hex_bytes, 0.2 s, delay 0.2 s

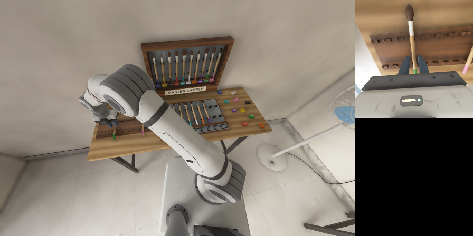R -386 621 362, 0 100 -1, 99 0 16, 22. Base. Camera 655, 0 83 56, 100 0 0

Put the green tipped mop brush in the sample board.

8027FC857800800800CBF800800800
